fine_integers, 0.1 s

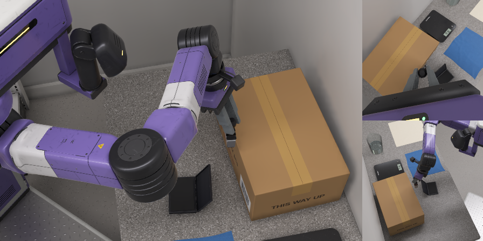R 657 405 1166, 33 3 -94, 13 -99 1, 25. Camera 1047 -293 2317, -35 45 -82, 82 57 -4
65708,40528,116602,-30771,-1975,-5296,2458

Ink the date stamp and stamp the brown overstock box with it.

68394,45036,116486,-30513,-2875,-5342,22
